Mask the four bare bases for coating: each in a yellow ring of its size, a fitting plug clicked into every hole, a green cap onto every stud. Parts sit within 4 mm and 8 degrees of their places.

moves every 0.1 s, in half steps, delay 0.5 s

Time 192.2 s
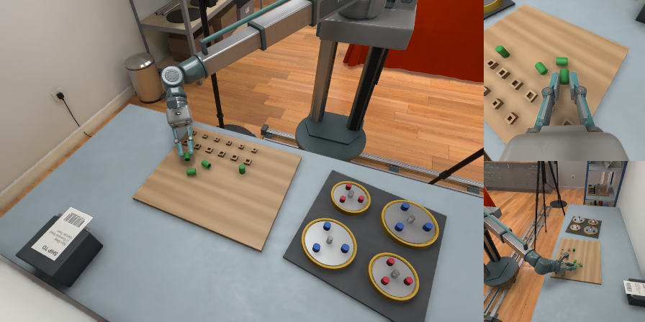C548 R450646391516555418402500480017e461614453

R593486420541472519500
R594486422539474520500
R594488422540474522500
R592488423538472524500
R591488421537472527500
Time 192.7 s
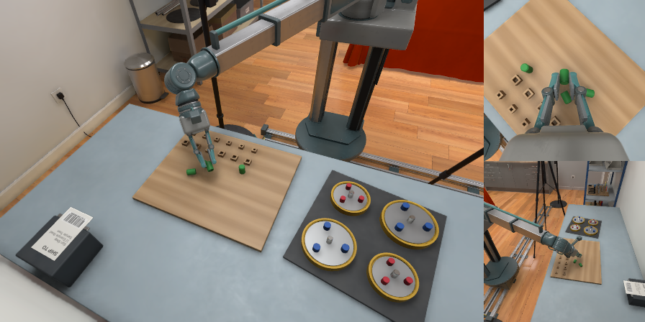C548 R469641374524579443408499461017e472597427

R592488423535472527500
R594488422535474527500
R594488424534474530500
R594488424532474530500
R594490424531474533500
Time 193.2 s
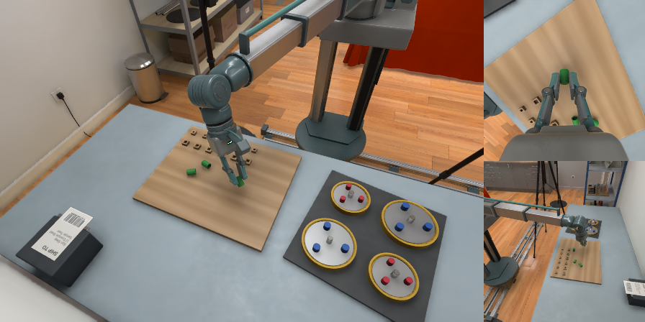C548 R490638357517595475418499442017e493586395

R594490424529474533500
R594492424527472536500
R595494426525474536500
R594498429523474537500
R585502435520476534500
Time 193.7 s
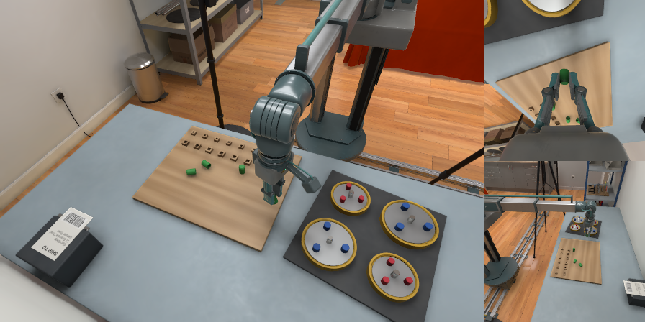C548 R511635340497600502432500426017e520580364

R573508445517480528500
R553516459513484521500
R529524477
R512522490
R501514498
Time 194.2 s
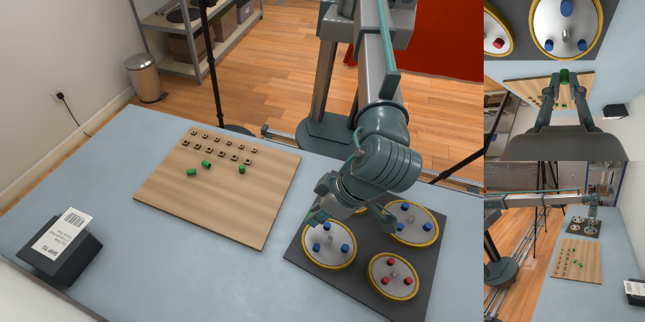C548 R532634323468593519449500414017e554582339

R502504499500500500500
hold
R500500500
hold
hold
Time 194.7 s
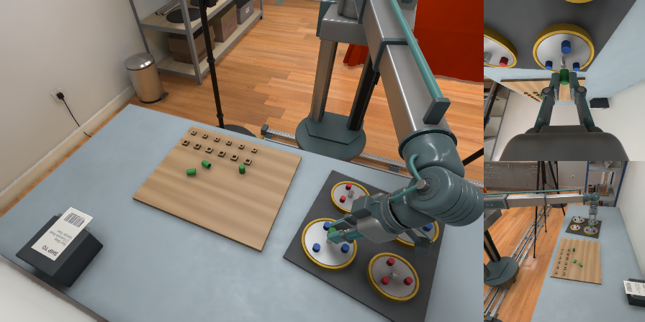C548 R541638317455587522457500410017e571589329

R501506502
R501510502
R501512502
R500512500
R500512500
R500514500
R500516500
